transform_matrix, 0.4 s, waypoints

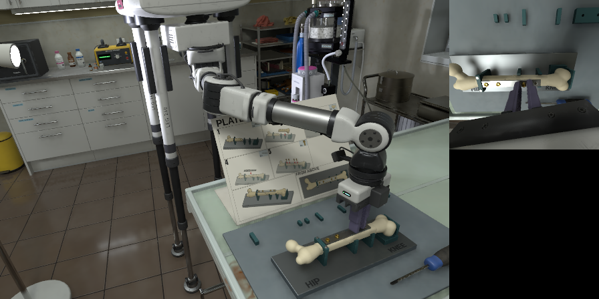R 907 58 90, 0 0 -100, -13 99 0, 13. Base. Camera 1256 -398 552, -82 35 -45, 43 90 -7
matrix: -0.992 -0.128 -0.003 0.907 -0.128 0.992 -0.004 0.058 0.004 -0.004 -1.000 0.090; gripper: 0.013
base: 0.000 0.000 0.000

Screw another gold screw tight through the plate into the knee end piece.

matrix: -0.992 -0.126 -0.003 0.907 -0.126 0.992 -0.004 0.057 0.004 -0.004 -1.000 0.091; gripper: 0.000
